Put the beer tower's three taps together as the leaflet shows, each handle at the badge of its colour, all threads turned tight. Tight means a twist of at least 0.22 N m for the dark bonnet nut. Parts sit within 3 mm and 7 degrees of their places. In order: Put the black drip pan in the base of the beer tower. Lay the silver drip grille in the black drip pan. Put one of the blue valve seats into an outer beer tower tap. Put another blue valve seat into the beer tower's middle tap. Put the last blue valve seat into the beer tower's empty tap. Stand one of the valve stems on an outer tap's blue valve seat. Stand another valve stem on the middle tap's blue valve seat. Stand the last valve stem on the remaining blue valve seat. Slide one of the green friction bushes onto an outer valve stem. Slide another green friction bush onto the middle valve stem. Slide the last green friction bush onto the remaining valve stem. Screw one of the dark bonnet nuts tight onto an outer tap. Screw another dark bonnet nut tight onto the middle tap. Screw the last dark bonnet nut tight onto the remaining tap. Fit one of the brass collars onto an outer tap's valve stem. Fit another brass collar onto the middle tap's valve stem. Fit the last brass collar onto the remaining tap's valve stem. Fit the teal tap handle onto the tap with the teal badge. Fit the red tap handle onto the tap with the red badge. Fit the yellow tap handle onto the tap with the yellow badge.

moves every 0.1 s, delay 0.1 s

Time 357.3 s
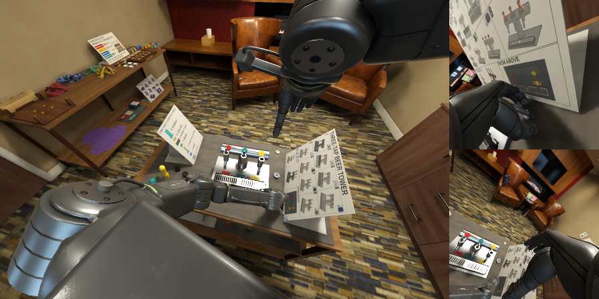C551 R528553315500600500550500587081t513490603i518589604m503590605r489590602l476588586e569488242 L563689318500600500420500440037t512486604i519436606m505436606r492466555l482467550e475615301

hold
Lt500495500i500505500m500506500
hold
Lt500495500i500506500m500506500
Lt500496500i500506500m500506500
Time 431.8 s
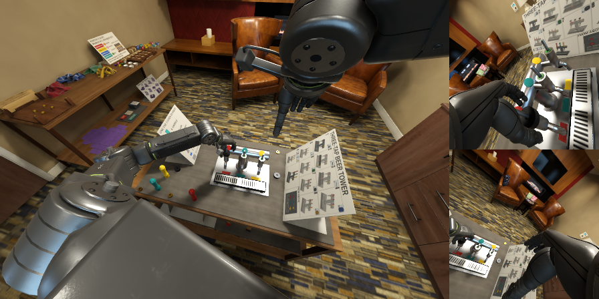C551 R529553315500600500550500587081t513490603i518589604m503590605r489590602l476588586e570488242 L500642363499600500420499440057t512497604i520428606m505428606r492466555l482468550e416595313

hold
hold
hold
Lt501498500m501503500
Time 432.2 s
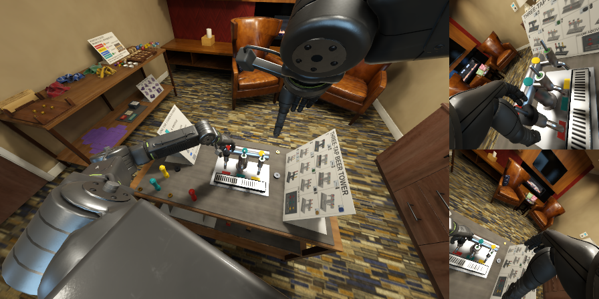C551 R529553315500600500550500587081t513490603i518589604m503590605r489590602l476588586e569488242 L499642363499600500420499440054t512495604i520428606m505428606r492466555l482468550e415594314

Lt501495500i500503500m501505500
Lm500505500
L500499498t500495500i500504500m500506500
Lt500495500i500504500m500506500
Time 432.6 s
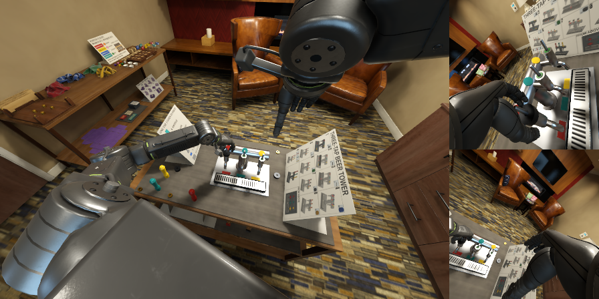C551 R529553315500600500550500587081t513490603i518589604m503590605r489590602l476588586e570488242 L499642363499600500420499440045t513490604i520431606m505434606r492466555l482468550e415594313

Li500505500m500506500
Lt500496500i500506500m500506500
Lt500496500i500506500m500506500
Lt500496500i500507499m500501499
